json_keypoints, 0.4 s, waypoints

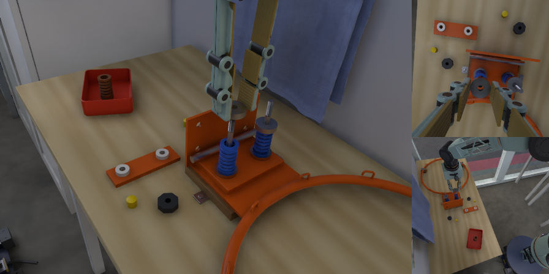R 690 671 195, 0 0 -100, 1 100 0, 39. Camera 1007 359 465, -61 50 -62, 60 80 5
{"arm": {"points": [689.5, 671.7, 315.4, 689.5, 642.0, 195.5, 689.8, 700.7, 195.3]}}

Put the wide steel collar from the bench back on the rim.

{"arm": {"points": [689.7, 671.7, 305.1, 689.5, 644.7, 185.1, 689.8, 698.0, 185.0]}}
